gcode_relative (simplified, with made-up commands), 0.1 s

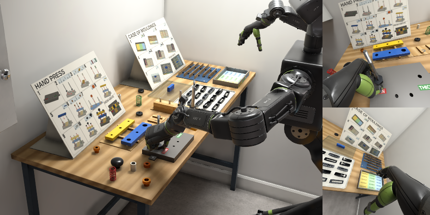R 340 -417 233, 1 0 -100, 94 -35 0, 96, tips 15 -12 123, 21 106 124, 4 106 125, -13 107 122, -28 104 102. L 461 328 36, 10 -37 -92, -96 -27 0, 15, tips 16 -25 124, 15 -68 125, 6 -43 74, -10 -40 66, -21 -39 60. Base. Camera -113 1522 828, 39 -81 -43, -90 -44 2

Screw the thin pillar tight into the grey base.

T2 G91 G1 X-0.1 Y-0.8 Z0.1 A-0.2 B0.5 C-5.2 S0.1
T2 M100 (thumb) 1.2 -8.9 -3.0
T2 M100 (index) 0.9 8.2 -2.9
T2 M100 (little) 0.0 0.0 -1.0
